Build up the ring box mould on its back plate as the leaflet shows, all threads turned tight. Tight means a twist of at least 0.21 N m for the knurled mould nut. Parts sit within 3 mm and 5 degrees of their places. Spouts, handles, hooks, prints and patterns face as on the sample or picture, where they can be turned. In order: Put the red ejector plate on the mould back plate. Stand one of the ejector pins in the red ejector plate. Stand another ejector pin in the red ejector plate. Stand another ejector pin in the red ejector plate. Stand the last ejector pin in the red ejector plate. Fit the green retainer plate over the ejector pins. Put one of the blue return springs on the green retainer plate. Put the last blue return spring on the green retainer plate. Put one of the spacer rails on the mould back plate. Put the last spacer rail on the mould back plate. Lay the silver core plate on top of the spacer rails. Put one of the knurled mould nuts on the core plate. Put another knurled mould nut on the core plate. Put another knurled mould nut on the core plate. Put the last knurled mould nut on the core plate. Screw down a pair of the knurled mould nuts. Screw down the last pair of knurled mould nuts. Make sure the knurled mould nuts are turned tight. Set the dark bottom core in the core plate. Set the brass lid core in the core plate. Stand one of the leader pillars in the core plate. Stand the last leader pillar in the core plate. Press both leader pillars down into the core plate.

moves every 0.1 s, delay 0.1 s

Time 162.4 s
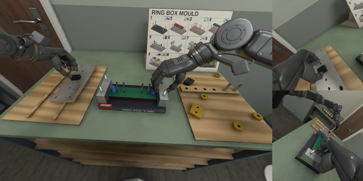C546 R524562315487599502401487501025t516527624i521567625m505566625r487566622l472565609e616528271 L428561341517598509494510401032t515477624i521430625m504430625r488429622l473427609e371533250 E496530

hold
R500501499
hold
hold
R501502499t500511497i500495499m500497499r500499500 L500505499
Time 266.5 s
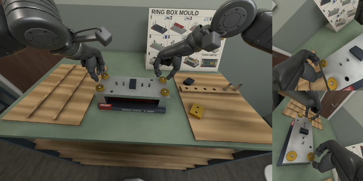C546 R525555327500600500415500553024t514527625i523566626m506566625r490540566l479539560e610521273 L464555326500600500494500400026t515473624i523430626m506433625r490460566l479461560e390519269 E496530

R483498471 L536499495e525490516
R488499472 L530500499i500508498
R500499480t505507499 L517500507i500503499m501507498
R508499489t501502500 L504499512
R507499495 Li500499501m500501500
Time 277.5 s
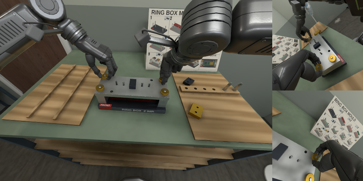C546 R526556323500600500516500599018t518530624i523565625m507561624r490543556l478541551e597503274 L468556327500600500400500508018t514469624i524436625m505436625r490457555l478458551e396536280 E496530

Rt507524492i498486496m499492497 Lt501477492i499510497m501511496
Rt501504499i500498500m500499500 Lt500496499i500502499m500502499
Rt500499500i500501500m500501500 Lt500501500i500499500m500499500
Rt501499500i500501500m500501500 Lt500501500i499498500m499499500
Rt501499500i500502500m500502500 L500499499t500501500i499498500m500498500
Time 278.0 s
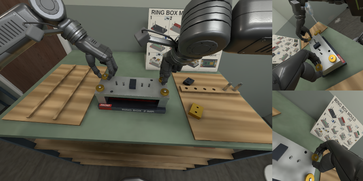C546 R525556323500600500516500599022t516527625i523567626m506563625r490543556l478541551e597503274 L468556327500600500400500507023t514472625i524434625m505434625r490457555l478458551e396536280 E496530

Rt501499500i500503500m500502500 Lt500501500i500498500m500498500
Rt501493499i500507500m501508500r500498502l500499501 Lt500507499i500493500m500493499r500501502l500501502
Rt500493499i500505500m500509500r500499504l500499503 Lt501507500m501495500r500501504l500501503
Rt499495500i500502500r500498507l501498506 Lt501505500i500496500m501497500r500502507l501502505
Rt498499501i501498500m500502501r500499506 Lt501501500i500500501r500500505l501501503
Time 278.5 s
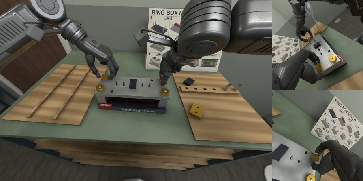C546 R525556323500600500516500599037t516521624i523573626m507573625r490541561l478539555e597503274 L468556327500600500400500507036t515479624i524428625m506429625r490459561l478460555e396536279 E496530

Rr500500504 Lt500499500r500500503l501502504
Rt499502500m500499500r500500502l500500502 Lt500499500i500501500r500500502
Rr500500502l500500502 Lr500500502l501501503
Lr500500502
Rr500500502l500500502 Lr500500502
Rr500499501 Ll500500501
R500498499500497500500 L500499499500497500500r500501501
R500498499500492500500 L501499499500492500500
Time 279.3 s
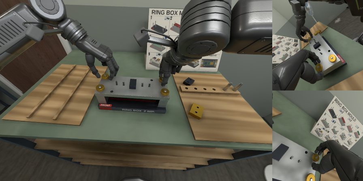C546 R525556323500600500515500599033t515523624i524571626m507572625r490540566l478539560e597503274 L468556327500600500400500506034t515478624i523429625m506429625r490459565l479461560e396535279 E496530

R500497499500487500500 L501498499500487500500
R500496499500484500500 L501498499500484500500
R500496499500483500500 L500499498500483500500
R500496499500482500500 L500500499500482500500
R500496499500482500500 L500499499500481500500
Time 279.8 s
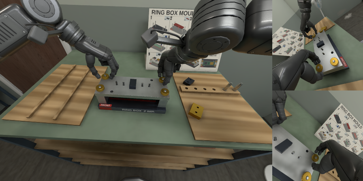C546 R525554323500600500492500600033t515523624i524571626m507572625r490540566l478539560e603508272 L468556327500600500401500483034t515478624i523429625m506429625r490460566l479461560e392535276 E496530

R501496500500481500500e512510495 L500499499501481500500e491493490
R500496500500481500500e511509496 L500498498501481500500
R500496499500482501500e510510497 L500499498500482500500
R499496499500482501500e508511499 L500499499500482500500
R500496500500482500500e507509499 L500499500500481500500
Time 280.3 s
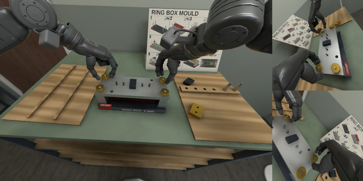C546 R525553323500600500461500592033t515523624i524571626m507572625r490540566l478539560e609513271 L468556327500600500412500452034t515478624i523429625m506429625r490460566l479461560e388531272 E496530

R500496500501481500500 L500499499500481500500
R500496499501481500500 L500498499500481500500
R500497498500481500500 L500499498500481500500
R500496499500481500500 L500498499500482500500
R500496500500482500500 L500499499500482500500
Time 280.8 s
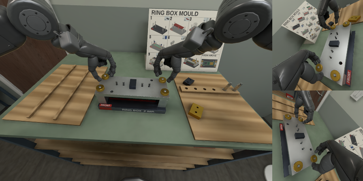C546 R525552324500600500433500574033t515523624i524571626m507572625r490540566l478539560e611517271 L468556327500600500432500426034t515478624i523429625m506429625r490460566l479461560e387527270 E496530

R500496499500482500500 L500499499501482500500
R500496499500484500500 L500499498501481500500
R500497499500488500500 L500499499500481500500e505487500
R500498499500493500500 L500499499500481500500
L500498499500481500500
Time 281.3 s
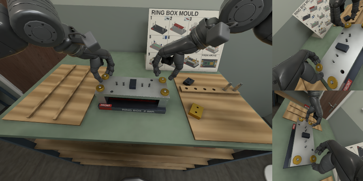C546 R525550324500600500416500554033t515523624i524571626m507572625r490540566l478539560e611520273 L468556327500600500459500409034t515478624i523429625m506429625r490460566l479461560e389522270 E496530

L500498498500482500500
R499499498500500500500 L500499499500482500500
L500499499500484500500
L500499499500488500500
L500499499500493500500
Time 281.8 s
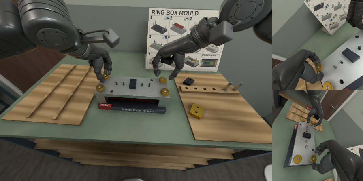C546 R525550323500600500415500553033t515523624i524571626m507572625r490540566l478539560e611520273 L468555327500600500488500401034t515478624i523429625m506429625r490460566l479461560e393518271 E496530

hold
L499499499500499500500
hold
hold
L493499499t500496500i500504500m500504500
L487499500t500495500m500505500
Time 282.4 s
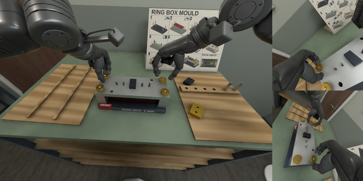C546 R525550323500600500415500553033t515523624i524571626m507572625r490540566l478539560e611520273 L468555327500600500493500400034t515478624i523429625m506429625r490460566l479461560e393518271 E496530

L483499500i500504500
L484499500i500501500m500501500
L490499499t501492498i500504499m500503499r500500498l500499498
L496499499t501489497i499505499m500505498r500500497l501500497
Lt500501500i500501500m501500500r500500501l500500501
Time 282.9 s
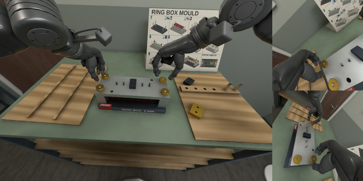C546 R525550323500600500415500553033t515523624i524571626m507572625r490540566l478539560e611520273 L462555327500600500493500400020t515470624i524434625m506435625r490460565l479461559e389520268 E496530

Li500498501l500500502
Lm500497501r500500502l500500502
L500498497
L499498495
L506499493
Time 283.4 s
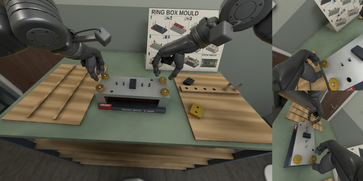C546 R525550323500600500415500553033t515523624i524571626m507572625r490540566l478539560e611520273 L462555327500600500493500400024t515473624i523434625m506434625r490460566l479461560e389519268 E496530

L518499495
L529499496e522490514
Re499496499 L536499496
R502498499 L530499498i501507498
L519498504i500503499
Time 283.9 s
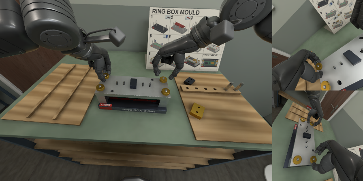C547 R525550323500600500415500553033t515523624i524571626m507572625r490540566l478539560e611519271 L472555325500600500493500400027t515473624i523433626m506429626r490460566l479461560e397515273 E496530

L499499509m501504499
L481500508500500500500m500501500
L469499504
L466499501i500499500
L472499498t496497500
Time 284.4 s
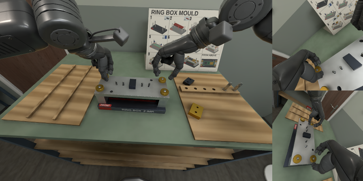C546 R525550324500600500415500553033t515523624i524571626m507572625r490540566l478539560e611519272 L465555329500600500493500400027t517476625i523434625m506434625r490460566l479461560e392518271 E496530

L484499491t498496499
L502499488t499499500
L519498491
L530499495e520490513
L536499496i501503500
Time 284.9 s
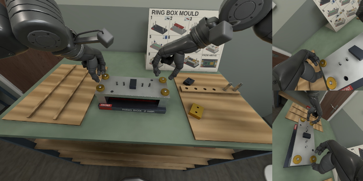C546 R525550324500600500415500553033t515523624i524571626m507572625r490540566l478539560e611520272 L466555326500600500493500400026t515473624i523429626m506434625r490460566l479461560e393518271 E496530

L529499499i501507499
L518499504i500503500
L498499509i500501500m501504499
L481499508i500499500m500501500
L470499504i500499500
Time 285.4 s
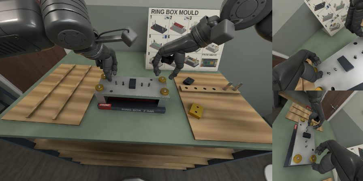C546 R525550323500600500415500553033t515523624i524571626m507572625r490540566l478539560e610519272 L473555328499600500493500400024t514473624i524434625m506434625r490460566l479461560e396516274 E496530

L466499501m500499500
L471499498t496496499
L484499491
L503499488t500499500e499496497
L519498490e510491505
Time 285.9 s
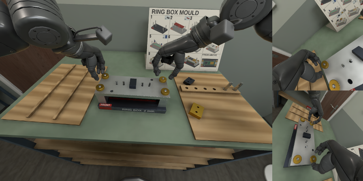C546 R525550323500600500415500553033t515523624i524571626m507572625r490540566l478539560e611519272 L462555327500600500493500400024t515473624i524434625m506434625r490460566l479461560e389519268 E496530

L529499495
L535500496
L530499499i500507499
L518499504m500505499
L498498508i500501500
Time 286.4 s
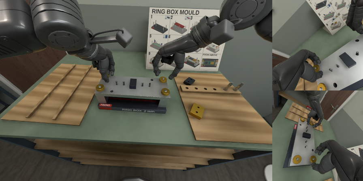C547 R525550323500600500415500553033t515523624i524571626m507572625r490540566l478539560e611519272 L474555326499600500493500400025t515473624i524434625m506432625r490460566l479461560e398515274 E496530

L481499506m500501500
L476499500
L485499496
L494499495
hold
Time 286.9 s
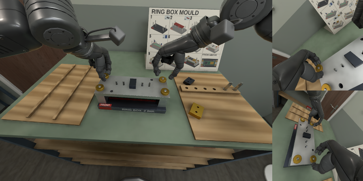C546 R525550323500600500415500553033t515523624i524571626m507572625r490540566l478539560e611519272 L468555327500600500493500400025t515474625i524434625m506434625r490460566l479461560e394518272 E496530

hold
hold
hold
L501500499t500494500
L502500499
Lt500497500
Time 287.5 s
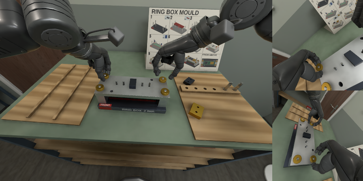C546 R525550323500600500415500553033t515523624i524571626m507572625r490540566l478539560e611519272 L468555327500600500493500400023t514471625i524433625m506433625r490460566l479461560e394518272 E496530

Lt502487496i499507498m500507497r500500499l500500499
Lt504474490i498514496m499514495r500500497l500500497
Lt505464483i497519494m499519492l501500497
Lr500500497
Lt505464483i497518493m500518492r500500497l501499497
hold
